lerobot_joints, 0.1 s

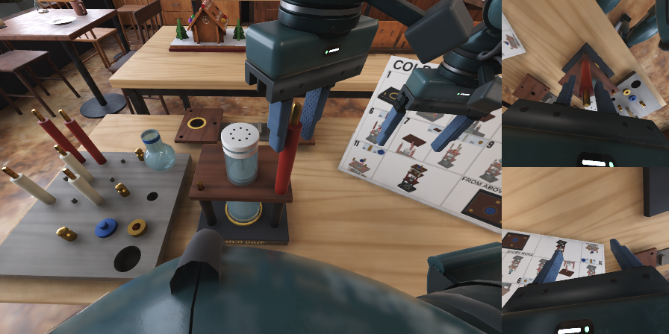R joints 100 84 -78 123 -76 107 -119, 327 -359 921, -1 1 -100, 34 94 1, 88. L joints 123 -3 -85 91 123 -92 116, 293 -104 1005, 1 1 -100, -33 94 1, 36. Torso joints 250. Base. Head -11 49. Camera 106 -15 1174, 64 -12 -76, -19 -98 0
{"right_j1.pos": 99.7, "right_j2.pos": 83.9, "right_j3.pos": -78.5, "right_j4.pos": 123.2, "right_j5.pos": -76.4, "right_j6.pos": 106.7, "right_j7.pos": -118.7, "right_grip.pos": 80, "left_j1.pos": 123.0, "left_j2.pos": -3.0, "left_j3.pos": -85.3, "left_j4.pos": 91.5, "left_j5.pos": 122.7, "left_j6.pos": -92.1, "left_j7.pos": 115.8, "left_grip.pos": 33, "t1.pos": 249.8, "forward.pos": 0.0, "left.pos": 0.0, "turn_left.pos": 0.0, "pan.pos": -10.9, "tilt.pos": 49.2}

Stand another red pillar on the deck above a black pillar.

{"right_j1.pos": 99.7, "right_j2.pos": 83.9, "right_j3.pos": -78.5, "right_j4.pos": 123.3, "right_j5.pos": -76.4, "right_j6.pos": 106.7, "right_j7.pos": -118.7, "right_grip.pos": 80, "left_j1.pos": 123.6, "left_j2.pos": -3.2, "left_j3.pos": -84.6, "left_j4.pos": 90.1, "left_j5.pos": 123.2, "left_j6.pos": -93.2, "left_j7.pos": 115.3, "left_grip.pos": 33, "t1.pos": 249.9, "forward.pos": -0.1, "left.pos": -0.1, "turn_left.pos": 0.0, "pan.pos": -10.9, "tilt.pos": 49.2}
